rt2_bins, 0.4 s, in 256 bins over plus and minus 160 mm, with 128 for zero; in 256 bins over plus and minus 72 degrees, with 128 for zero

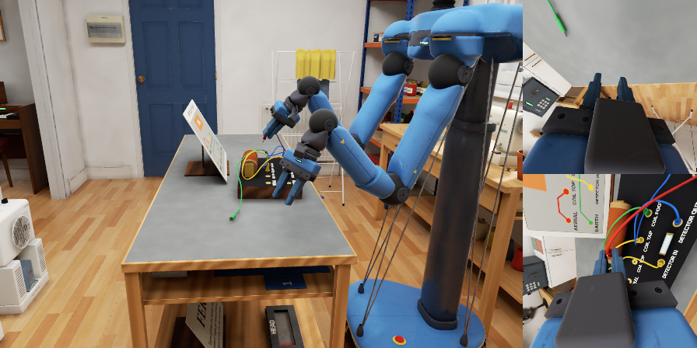R 581 -52 199, 60 -24 -76, -79 -32 -52, 11. L 550 359 112, 46 14 -88, -76 57 -31, 31. Base. Camera 622 1337 493, -1 -95 -31, -100 1 1

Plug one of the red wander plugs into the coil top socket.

0 109 166 92 91 152 162 254 128 128 128 128 128 128 170 128 128 128
